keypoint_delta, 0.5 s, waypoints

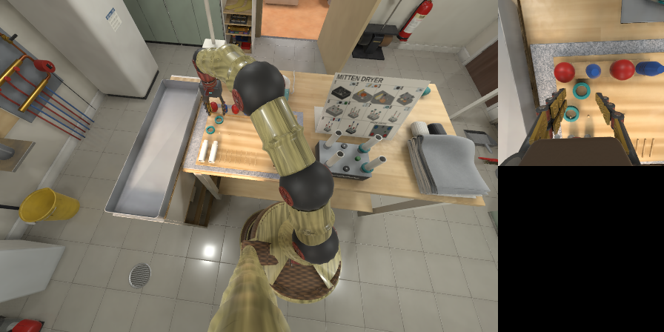R -170 710 612, 0 100 0, 99 0 -12, 63. Base. Camera 796, 0 92 38, 100 0 0

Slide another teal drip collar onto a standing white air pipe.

R500554499500499500500499500 B500500500
